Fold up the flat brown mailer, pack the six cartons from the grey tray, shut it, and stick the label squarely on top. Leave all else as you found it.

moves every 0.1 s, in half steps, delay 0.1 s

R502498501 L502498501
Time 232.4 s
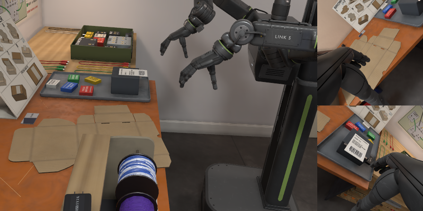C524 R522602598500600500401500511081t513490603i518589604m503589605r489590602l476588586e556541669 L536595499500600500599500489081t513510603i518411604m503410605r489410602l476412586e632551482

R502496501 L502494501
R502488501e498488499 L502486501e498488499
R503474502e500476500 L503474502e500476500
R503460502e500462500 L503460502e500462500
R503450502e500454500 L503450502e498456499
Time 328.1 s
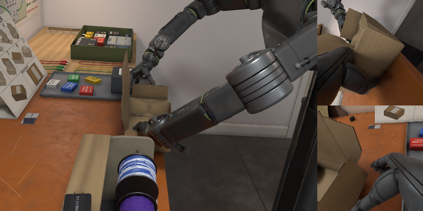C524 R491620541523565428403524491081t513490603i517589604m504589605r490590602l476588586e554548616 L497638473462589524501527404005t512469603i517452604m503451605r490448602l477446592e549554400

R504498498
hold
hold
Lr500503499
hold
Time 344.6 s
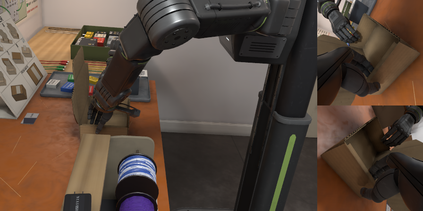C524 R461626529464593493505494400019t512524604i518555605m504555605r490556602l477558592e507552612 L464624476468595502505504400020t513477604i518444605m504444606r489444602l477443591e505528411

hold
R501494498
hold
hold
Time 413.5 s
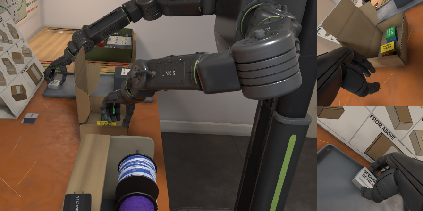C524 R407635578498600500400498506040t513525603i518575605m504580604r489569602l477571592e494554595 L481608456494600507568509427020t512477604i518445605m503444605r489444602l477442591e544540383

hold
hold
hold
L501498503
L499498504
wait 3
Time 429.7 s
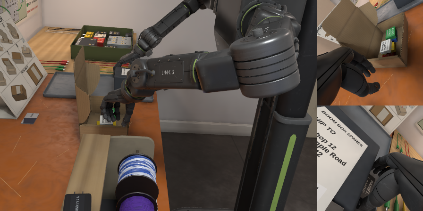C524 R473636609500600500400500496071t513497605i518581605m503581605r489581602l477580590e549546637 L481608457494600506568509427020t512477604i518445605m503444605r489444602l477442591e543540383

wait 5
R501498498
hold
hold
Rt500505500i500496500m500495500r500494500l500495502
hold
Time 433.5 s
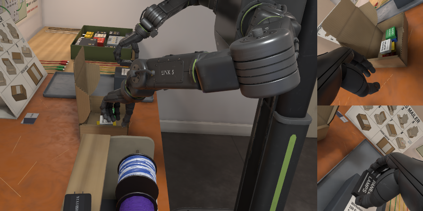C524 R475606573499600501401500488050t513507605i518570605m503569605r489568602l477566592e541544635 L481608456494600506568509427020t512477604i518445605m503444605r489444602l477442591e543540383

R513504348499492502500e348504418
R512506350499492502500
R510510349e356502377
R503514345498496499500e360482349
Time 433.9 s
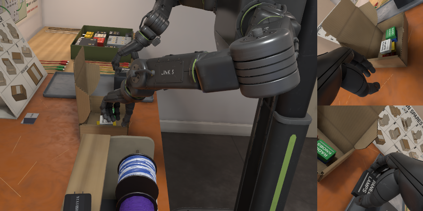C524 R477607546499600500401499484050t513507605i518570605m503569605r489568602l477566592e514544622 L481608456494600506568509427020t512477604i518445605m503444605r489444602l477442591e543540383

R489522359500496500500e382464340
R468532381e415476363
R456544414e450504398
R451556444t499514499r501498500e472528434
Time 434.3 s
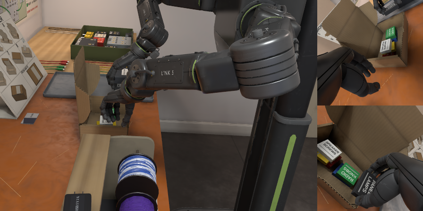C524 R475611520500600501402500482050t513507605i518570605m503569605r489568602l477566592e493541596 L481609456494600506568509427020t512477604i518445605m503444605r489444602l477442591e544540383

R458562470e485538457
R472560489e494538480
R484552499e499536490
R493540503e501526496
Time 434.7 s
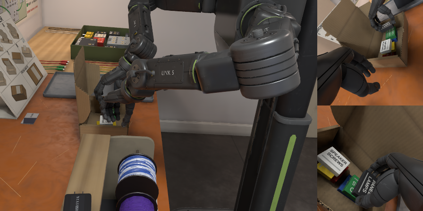C524 R467622512500600501402500482050t513507605i518570605m503569605r489568602l477566592e489546585 L481608456494600507568509427020t512477604i518445605m503444605r489444602l477442591e544540383

R499528504
hold
hold
R501500503
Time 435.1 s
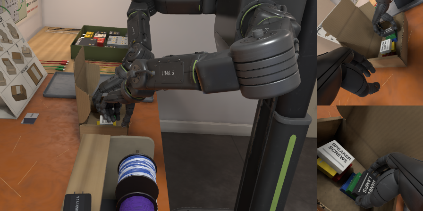C524 R466628512500600500402500482050t513507605i518570605m503569605r489568602l477566592e489550585 L481608456494600507568509427020t512477604i518445605m503444605r489444602l477442591e544540383

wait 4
R501498503
hold
hold
Rt500507500i500497500m500497500r500499500
Rt501500500i500499500m500499500r500499500
Rt500499500i500501500m500501500r500501500l500501500
Rt500499500i500502500m500502500r500502500l500502500
Rt499499500i500503500m500503500r500503500l500503500
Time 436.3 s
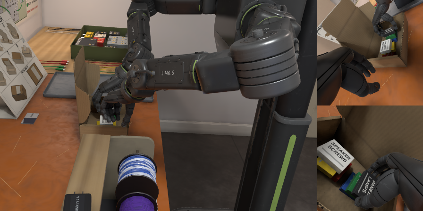C524 R466628512500600500402500482053t513504605i518571605m503570605r489569602l477567592e489550585 L481608456494600507568509427020t512477604i518445605m503444605r489444602l477442591e544540383

Rt500498500i500503500m500503500r500504500l500504500
Rt500496500i500505500m500506500r500508500l500507500
Rt500498500r500506500l500507499
Rm500503500
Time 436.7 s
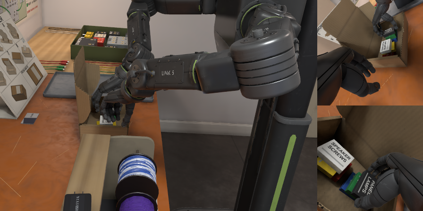C524 R466628512500600500402500482059t513503605i518574605m503574605r489574602l477572592e489550585 L481608456494600507568509427020t512477604i518445605m503444605r489444602l477442591e544540383

Rl500503499
hold
hold
R508474503
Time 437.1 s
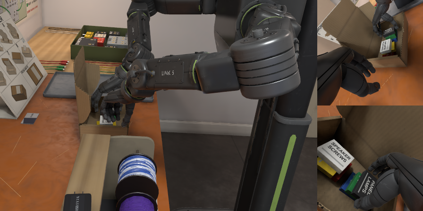C524 R466628512500600500402500482063t513502605i518577605m503577605r489577602l477577591e489550585 L481608456494600507568509427020t512477604i518445605m503444605r489444602l477442591e544540383

R516446505
R533424515
R549418524e509448534
R557426537500496500500e514428540
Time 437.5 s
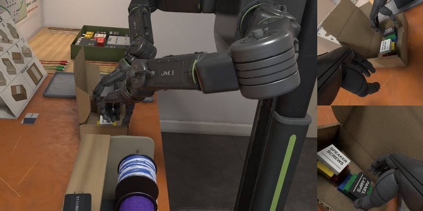C524 R468620513499600500402499482063t513502605i518577605m503577605r489577602l477579590e489546587 L481608456494600507568509427020t512477604i518445605m503444605r489444602l477442591e544540383

R554432542499488502500e522428543
R539432535498476503500e531432556
R521424523496462507500e542448568
R505420510495452511500e546456568
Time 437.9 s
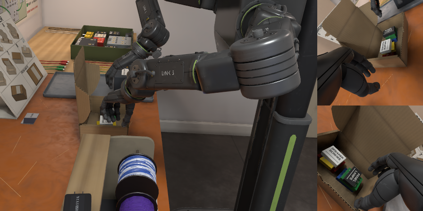C524 R478606520497600499404497473063t513502605i518577605m503577605r489577602l477579590e495532598 L481608456494600507568509427020t512477604i518445605m503444605r489444602l477442591e544539383

R494418501495448511500
R486420496496448509500
R476418489497448508500
R463418483501448503500
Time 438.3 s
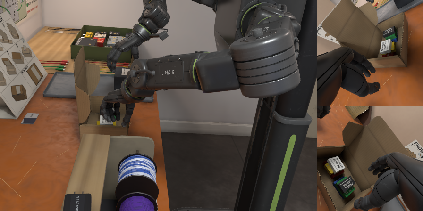C524 R476592520492600495418490444063t513502605i518577605m503577605r489577602l477579590e503524608 L481608456494600507568509427020t512477604i518445605m503444605r489444602l477442591e544539383

R450418477505452496500
R430418469510454492500
R411418461511456490500
R403432458508458491500
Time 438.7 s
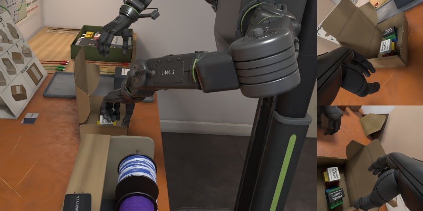C524 R466578515496600497438495422063t513502605i518577605m503577605r489577602l477579590e503511602 L481608456494600506568509427020t512477604i518445605m503444605r489444602l477442591e543539383

R409452464504464493500
R442478479501476498500
R474492492
hold
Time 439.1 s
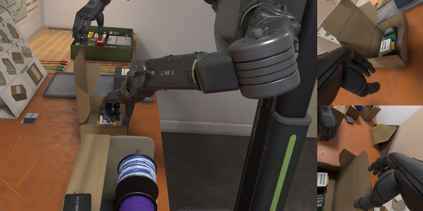C524 R452570510500600500453500412063t513502605i518577605m503577605r489577602l477579590e498514595 L481609456494600507568509427020t512477604i518445605m503444605r489444602l477442591e544539383

hold
hold
hold
hold
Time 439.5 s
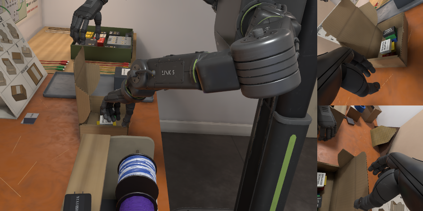C524 R451570509499600500454499411063t513502605i518577605m503577605r489577602l477579590e498514595 L481608456494600507568509427020t512477604i518445605m503444605r489444602l477442591e544539383

hold
R503500502
hold
hold
R497506501t500505500i500495500m500494500r500495500l500495501
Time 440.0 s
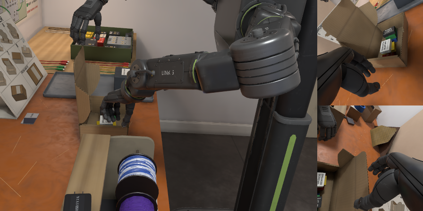C524 R451570509499600500454499411063t513502605i518577605m503577605r489577602l477579590e498514595 L481608456494600507568509427020t512477604i518445605m503444605r489444602l477442591e544539383

R496512499t500510500i500489500m500489500r500489500l500489501
R491518499t500511500i500488500m500488500r500488500l500489501
R491518499500498500500t500511500i500489500m500488500r500488500l500488500e492508490
Rt500510500i500488500m500488500r500488500l500488500
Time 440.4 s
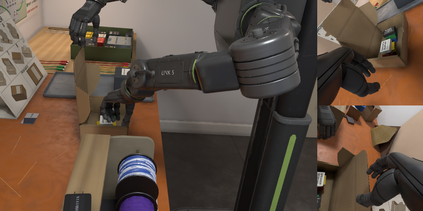C524 R450572509500600500454499411042t513511605i518565606m503566605r489566602l477567592e497515594 L481608456494600507568509427020t512477604i518445605m503444605r489444602l477442591e544539383

R499504502t500510500i500494500m500495500r500494500l500496500
Rt500506500i500494500m500494500r500494500l500496500
Rt500504500r500497500
Rt500504499i500496499m500498499
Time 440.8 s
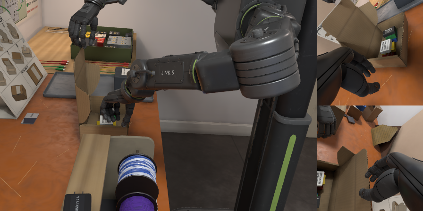C524 R449573509500600500455500411021t513522605i518555606m503555606r489556602l477558592e496516593 L481608456494600507568509427020t512477604i518445605m503444605r489444602l477442591e544540383

R502500501t500502500i500499500m500499500
R502508501
R504516501
R512520500
R521520501
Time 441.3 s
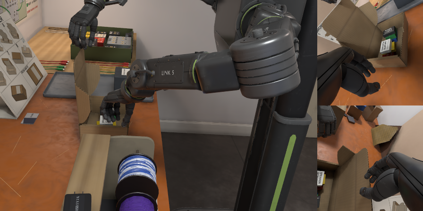C524 R449575509500600500455500411018t513524605i518554606m503554605r489555602l477557592e496516593 L481608456494600507568509427020t512477604i518445605m503444605r489444602l477442591e544540383

R528518504500506500500
R534520503500512500500
R534528503501518498500
R531538504499522497500
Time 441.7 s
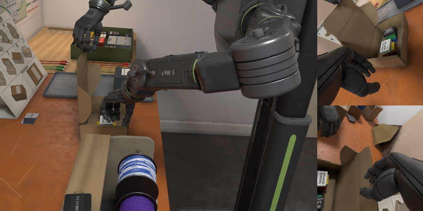C524 R453577509498600499452499412018t513524605i518554606m503554606r489554601l477557592e497515594 L481608456494600507568509427020t512477604i518445605m503444605r489444602l477442591e544539383

R528548504501526496500m500501500
R524558506502532494500m500503501r500502502e494506491
R519564508498534496500m500505502r500503504e489522495
R516552505492536505500
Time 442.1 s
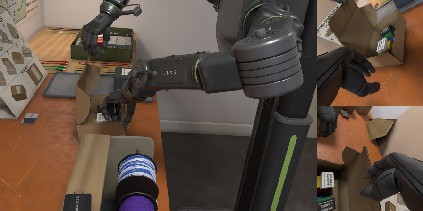C524 R459581508497600499440498420017t513524605i518554606m504552604r490552599l477557592e498512593 L482608456494600507568509427020t512477604i518445605m503444605r489444602l477442591e543540383

R518536502487536513500m500502501r500504503
R520530499484538518500r499504503
R516532498482536520500m499501500
R511536498482534520500m499500500
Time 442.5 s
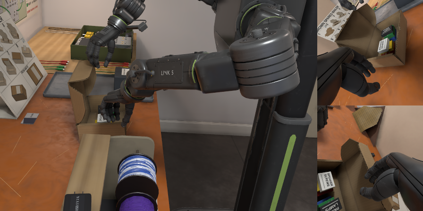C524 R461589508489599493423488437018t513524605i518554606m504555606r490556603l477557592e495522595 L481608456494600507568509427020t512477604i518445605m503444605r489444602l477442591e544540383

R507540497484530521500
R506538499484528521500
R507528500488522518500r500501500
R512510500489516517500
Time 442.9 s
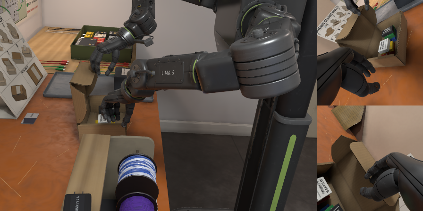C524 R462595507477597488416474452018t513524605i518554606m503555606r489556604l477557592e493531595 L481608456494600507568509427020t512477604i518445605m503444605r489444602l477442591e544540383

R517484504
R522458510m501499500r500500499e508476510
R516426523499502502500m501500500e520450528
R509410534r500499499e533440545
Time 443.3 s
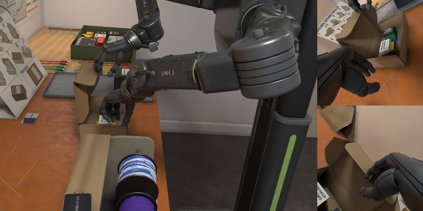C524 R464593508469594485415466459018t513524605i518554606m503554605r489557603l477557592e493534595 L481608456494600507568509427020t512477604i518445605m503444605r489444602l477442591e544540383

R504428531m500501500e530456539
R502462518r500499500e517474521
hold
hold
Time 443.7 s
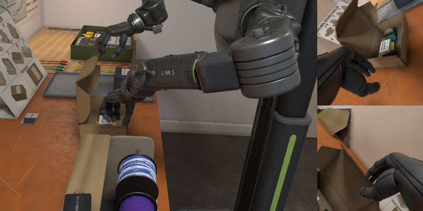C524 R465581512469594485415465460018t513524605i518554606m504555605r489556602l477557592e497526601 L481608456494600507568509427020t512477604i518445605m503444605r489444602l477442591e544540383

hold
R497500546488504490500t500498500i500502500m500502500r500502500l500502500 L478492500513486492500t500504500i500497500m500497500r500497500l499497500
R493502591477508480500t500495500i500506500m500505500r500505500l500505500 L458486499527470484500t500505500i500496500m500496500r500496500l499496500
R488504624467510474500e609530629 L441484499535460480500i500496500l500496500
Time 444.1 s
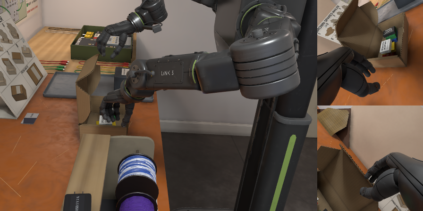C524 R465581516472594483413467462020t513523605i518555606m504556605r489556602l477558592e503528609 L479608456497599511571510431023t512478604i518443605m503443605r489442602l477441591e542539383

R485508626464510472500e618528615 L437482502538456479500
R476518613465510470500 L437484497538456479500
R467530595463510469500 L437484495538456479500
R454546575463512469500 L438486493538456479500
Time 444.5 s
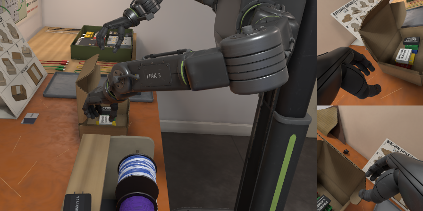C524 R462584536487592464406477474028t513519605i518560606m504560605r489560602l477562592e522533627 L468605457504594533588512454029t512481604i518440605m503440605r489440602l477438591e538540385

R443560558461512468500 L438486496538456479500
R439572542460512467500 L439488498539458477500
R441574528459510468500e462516478 L440490501538460479500
R453568510460508474500e460528477 L450498510536466481500
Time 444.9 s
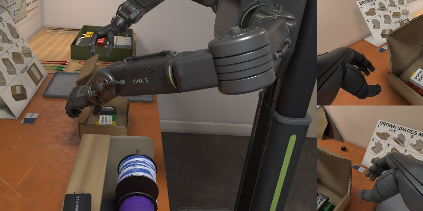C524 R452594545503582442402492484028t513519605i518560606m504560605r489560602l477562592e521536626 L457602457505583556598506481029t512481604i518440605m503440605r489440602l477438591e533541387

R465558491462508482500e469558482 L463508524535472487500e481508511
R482550469463506490500e484588487 L480522542532484492500e469524518
R496544459466504494500e496606488 L492530552528492497500e471544519
R503530466475502498500e501578491 L497524541
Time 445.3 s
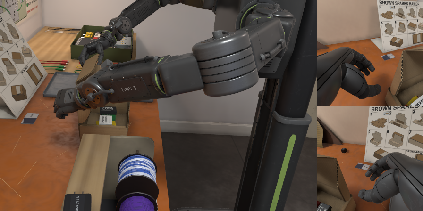C524 R446603544508567427401500488028t513519605i518560606m504560605r489560602l477562592e517544624 L450603461502571571600500496029t512481604i518440605m503440605r489440602l477438591e529543389

Re502544494 L501512520509498501500
L503502507
hold
hold
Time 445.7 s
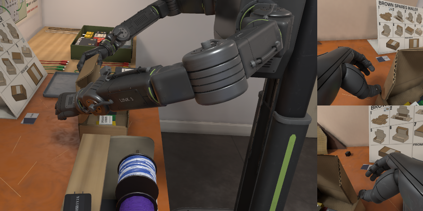C524 R446607539508559420401500489028t513519605i518560606m504560605r489560602l477562592e518554623 L450606466502565576600500498029t512481604i518440605m503440605r489440602l477438591e527548391

hold
hold
R502498497
R503496495
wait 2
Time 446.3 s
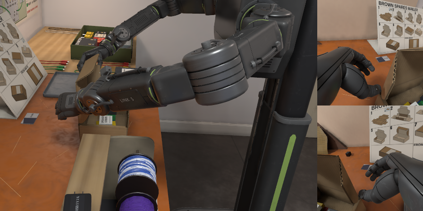C524 R446607539508559420401499489028t513519605i518560606m504560605r489560602l477562592e517554623 L450606466502565576600500498029t512481604i518440605m503440605r489440602l477438591e527548391

hold
R506502483 L503502517504500501500
R510504466 L504508531510502499500
R511504454 L503510543510502499500
